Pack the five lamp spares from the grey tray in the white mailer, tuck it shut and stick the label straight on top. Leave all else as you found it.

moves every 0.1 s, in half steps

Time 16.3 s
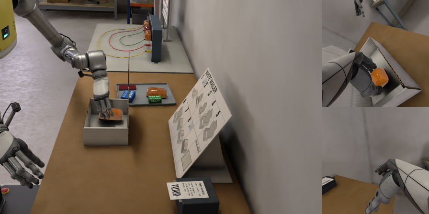C527 R424657451574567494519471406104t509490633i525612635m507613635r489613631e302614450 L451685588530595502493500600045t514480634i525419635m507419636r489422631e386645681

L499532502t500487498i499507499m500504499r500502500
L499514502t500496500i500502500m500501500r500501500
Lt500501500i500499500m500499500r500499500
hold
Li500499500m500499500r500499500
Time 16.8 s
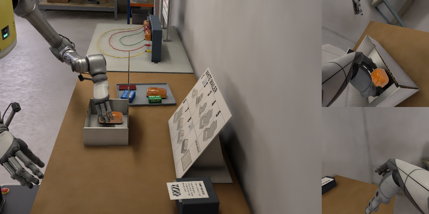C527 R424657451574567494519470406104t509490633i525612635m507613635r489613631e302614450 L452688588531595502493500600049t513482634i525417636m507417636r489420631e385646680

Lt500500499i500499500m500499500r500499500
Lt500502500i500497500m500497500r500497500
Lt499503500i500497500m500497500r500497500
hold
Lt500501500r500496500
Lr500496500
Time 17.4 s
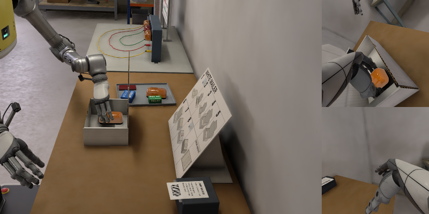C527 R424657451574567494519470406104t509490633i525612635m507613635r489613631e302614450 L452688588531595502493500600054t513485634i525415636m507414636r489417631e385646680

Lt500499500
hold
hold
L497480500
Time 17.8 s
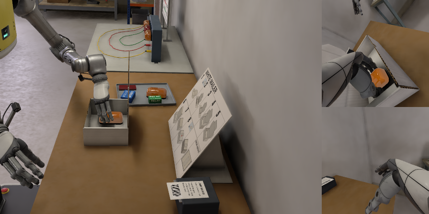C527 R424657451574567494519470406104t509490633i525612635m507613635r489613631e302614450 L452687588531595502493500600053t513484634i525415636m507414636r489414631e385646680

L498458503
L498430509
L498410519e526474519
L494420548502502501500
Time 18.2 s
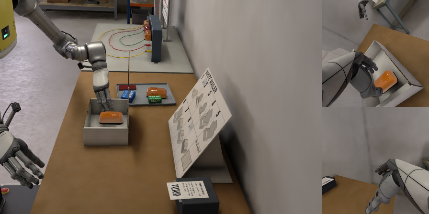C527 R424657451574566494519470406104t509490633i525612635m507613635r489613631e302614450 L451672590531595502494500600053t513484634i525415636m507414636r489414631e388643683

L492444581500504503500
L490468603499504504500
L489486612499506504500
L493494612500506503500
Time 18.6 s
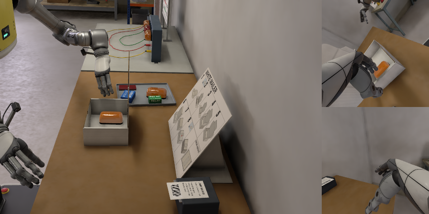C527 R424657451575566494519470406104t509490633i525612635m507613635r489613631e302614450 L449666612529596501498500600053t513484634i525415636m507414636r489414631e384631701

L500496613502506504500t500501500i500499500m500499500r500499500e461438576
L516498609501506506500
L533500602501506506500
L556500595501506506500
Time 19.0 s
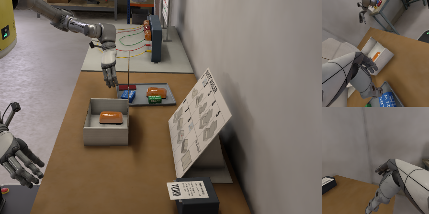C527 R424657451574566494519470406104t509490633i525612635m507613635r489613631e302614450 L454666634526596500502500600055t513485634i525414636m507413636r489413631e378618715

L572500584501506506500
L584502568500506503500
L594504555500506503500
L599504544502506504500
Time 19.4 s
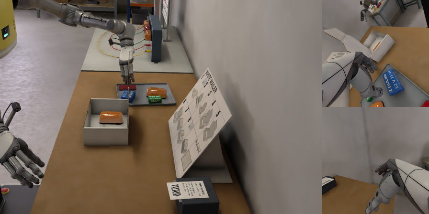C527 R424657451574567494519470406104t509490633i525612635m507613635r489613631e302614450 L473667648523597498507501600055t513485634i525414636m507413636r489413631e388611714

L601502538
L600504537502504501500
L595504536502504501500
L574502528502504501500
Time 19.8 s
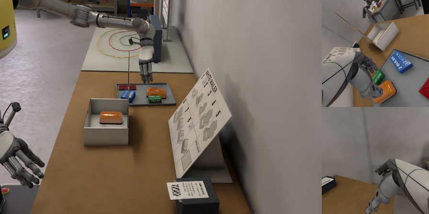C527 R424657451574567494519470406104t509490633i525612635m507613635r489613631e302614450 L495668656521598497511501599055t513485634i525414636m507413636r489413631e405609704

L547500518
L521498508503500500500
L505498504
hold
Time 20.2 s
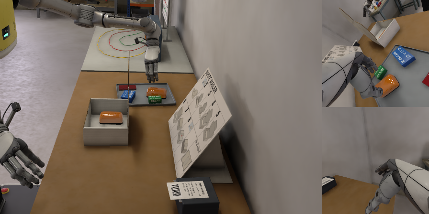C527 R424657451574566494519470406104t509490633i525612635m507613635r489613631e302614450 L499668658520598497511500599055t513485634i525414636m507413636r489413631e411608699

hold
L500510500i500499500
L502526501t500501500m500499500r500499500
L504544501
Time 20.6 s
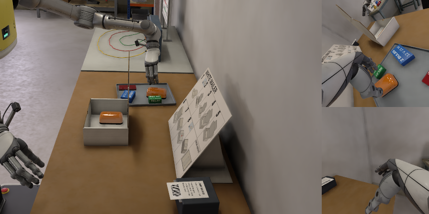C527 R424657451574567494519470406104t509490633i525612635m507613635r489613631e302614450 L500672658520598497511500599056t513485634i525413636m507413636r489413631e411609698

L504554501
L503556500
L499548502
L497536500
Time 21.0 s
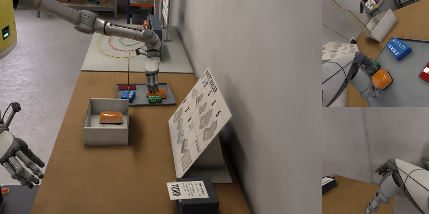C527 R424657451574567494519470406104t509490633i525612635m507613635r489613631e302614450 L501683658520598497511500599057t513486634i525413636m507412636r489412631e413613692

L497524500
L497512500
hold
hold
Lt500498500i500502500m500502500r500502500
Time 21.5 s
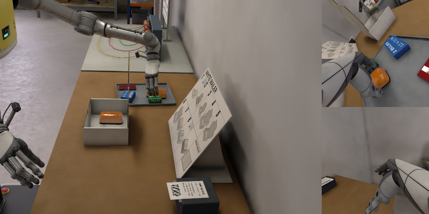C527 R424657451574567494519470406104t509490633i525612635m507613635r489613631e302614450 L500686658521598498511500599057t513486634i525413636m507412636r489412631e413615691

Lt501495500i500505500m500506500r500505500
Li500505500
Lt501496500i500505500m500506500r500505500
Lt501496500i500505500m500505500r500505500
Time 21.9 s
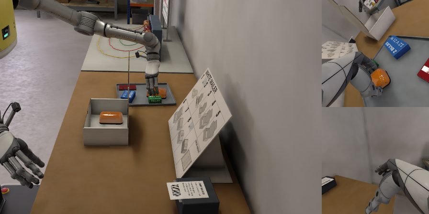C527 R424657451574567494519470406104t509490633i525612635m507613635r489613631e302614450 L500686658521598498511500599047t513482634i525418636m507419636r489418631e413615691

Lt500499500i499501500m500501500r500505500
Lt500491499i499505499m500502499r500505500
Lt501482497i499509498m500504498
Lt502478496i499511498m500506498r500503499
Lt501480496r500503499
Lt501480496i499512498m500507499
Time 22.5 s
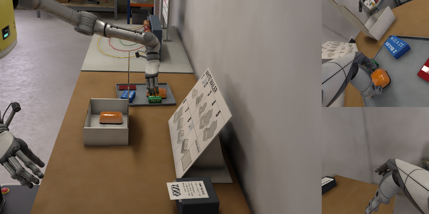C527 R424657451574567494519470406104t509490633i525612635m507613635r489613631e302614450 L501686658521598498511500599043t514480634i525420635m507420635r489422631e413615691

Lt501481496i499511498m500506499
Lt501482497i499510498r500502500
L497496500t501484497i500509498
L497480500t501485498i500508499m499505499
L497460500t500486498
L488432496500498500500t500487498m500504499
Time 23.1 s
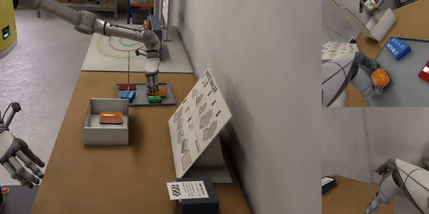C527 R424657451574567494519470406104t509490633i525612635m507613635r489613631e302614450 L500682658521598498511500599044t514480634i525420636m506420636r489423631e412614693

L472414491t500487498i499507499m500504499
L442426484500498500500t500488498e453480562
L415450474t500489498i499506499m500503499e436490565
L400470467497496500500t500489498e428498559
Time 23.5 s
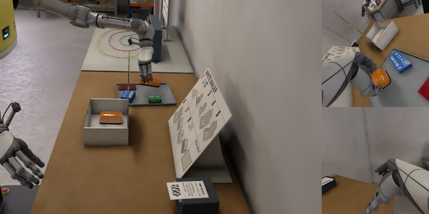C527 R424657451574566494519470406104t509490633i525612635m507613635r489613631e302614450 L489668654521598499510499600044t513480634i525420636m506420636r489423631e402610706

L395482466t500490498
L395486466497496500500t500489498
L396486465499496502500t500488498
L398486459499496502500t500487498i500507499
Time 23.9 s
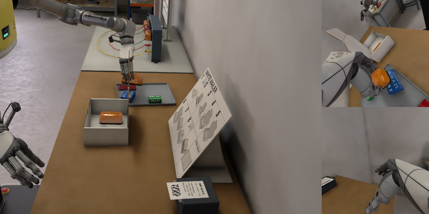C527 R424657451574566494519470406104t509490633i525612635m507613635r489613631e302614450 L467664647522598500506499600044t513480634i525420636m507420635r489423631e387610716

L402488451499496502500t500487498
L411490436499496502500t500487498
L426490422499496502500t500487498i499507499
L447492408497494500500t500487498
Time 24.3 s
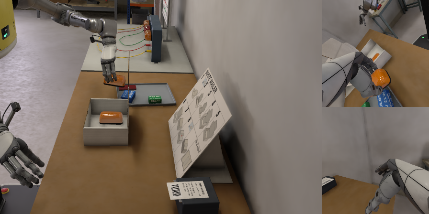C527 R424657451574566494519470406104t509490633i525612635m507613635r489613631e302614450 L449662633521598500502499600044t514480634i526420636m507420635r489423631e379613718

L467496398497494500500t500488498
L488498393t500488498
L503498392500498500500t500488498
L513500392500496500500t500488498
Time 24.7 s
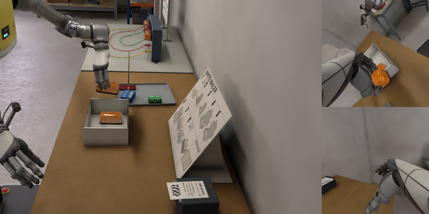C527 R424657451574567494519470406104t509490633i525612635m507613635r489613631e302614450 L445662614521598500499500600044t514480634i525420636m507420635r489423631e387625705

L516500392498496499500t500488498e556552409
L515500394498496499500t500488498
L515500394498496499500t500488498
L516500395498496499500t500488498
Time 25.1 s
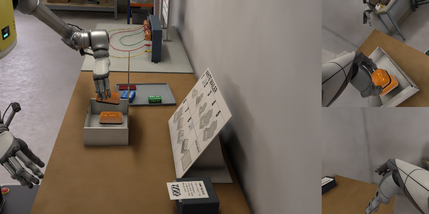C527 R424657451574567494519470406104t509490633i525612635m507613635r489613631e302614450 L450662587520598501496500600044t514480634i525420636m507420635r489423631e400634685

L517500400498496499500t499488498
L512500424t499488498
L506500452500498497500t499488498
L503498480t499488498
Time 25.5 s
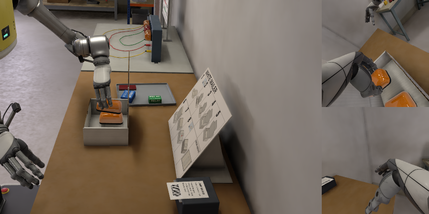C527 R425657451574567494519471406104t509490633i525612635m507613635r489613631e302614450 L453663571520598502494499600044t514480634i525420636m507420635r489423631e407637670

Lt499488498
L499498502t499488498
Lt499488498
L497502500t499488498
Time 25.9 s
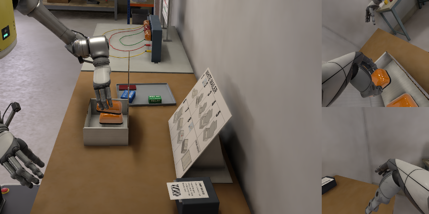C527 R424657451574567494519470406104t509490633i525612635m507613635r489613631e302614450 L453663569521598502493500600044t514480634i525420636m507420635r489423631e407637669

L497514500t499488498
L499530502t499488498
L498554503t499488498
L498572503t499488498
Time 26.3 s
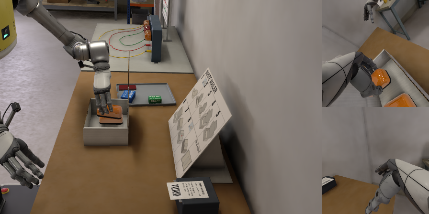C527 R424657451574567494519471406104t509490633i525612635m507613635r489613631e302614450 L453670569521598502493500600044t514480634i525420636m507420635r489423631e404639669

L496576502t499488498
L499568502t499488498e470526490
L496552502t499488498e476520492
L496532502t499491499i499505499m500502500
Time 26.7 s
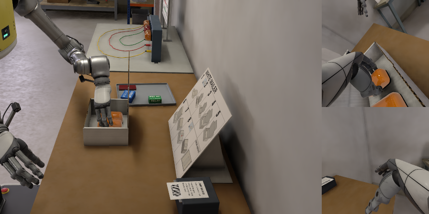C527 R424657451574567494519471406104t509490633i525612635m507613635r489613631e302614450 L453684569521598502493500600044t514480634i525420636m507421635r489424631e399644667

Lt500497500i500502500m500501500
L499502502t500501500i500499500m500499500r500499500
hold
Li500498500m500498500
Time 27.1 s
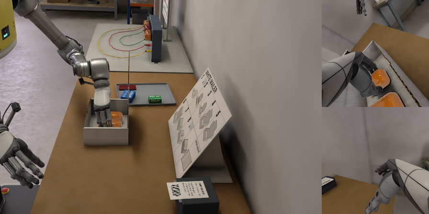C527 R424657451574566494519470406104t509490633i525612635m507613635r489613631e302614450 L453686569521598502493500600046t513482634i525419636m507420635r489423631e398645667

Lt500501500r500499500
Lt500503500i500497500m500497500r500497500
Lt499504500i500496500m500496500r500496500
Lr500496500
Lt500501500m500498500r500494500
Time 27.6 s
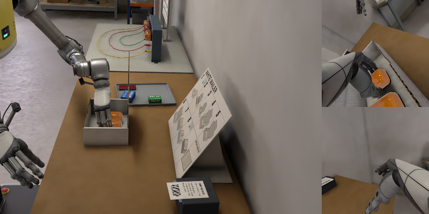C527 R424657451574567494519470406104t509490633i525612635m507613635r489613631e302614450 L453687569521598502493500600053t513485634i525415636m507416635r489419631e398645667

Lt500499500
hold
hold
L499482502t500499500
